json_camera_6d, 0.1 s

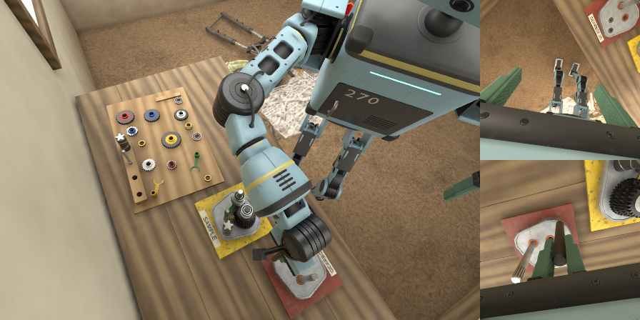R 110 248 679, -9 47 88, -47 -80 38, 17. L 475 89 506, -9 47 88, -94 -34 9, 110. Base. Camera 1624, 9 -47 -88
{"right": {"position": [0.110, 0.248, 0.679], "rotation": [-0.880, 0.375, -0.292, -0.467, -0.797, 0.383], "gripper": 0.017}, "left": {"position": [0.475, 0.089, 0.506], "rotation": [-0.341, 0.814, -0.470, -0.936, -0.341, 0.088], "gripper": 0.110}, "base": [0.000, 0.000, 0.000]}

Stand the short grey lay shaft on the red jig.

{"right": {"position": [0.158, 0.252, 0.687], "rotation": [-0.880, 0.376, -0.292, -0.467, -0.796, 0.384], "gripper": 0.000}, "left": {"position": [0.475, 0.088, 0.506], "rotation": [-0.341, 0.814, -0.470, -0.936, -0.341, 0.088], "gripper": 0.110}, "base": [0.000, 0.000, 0.000]}
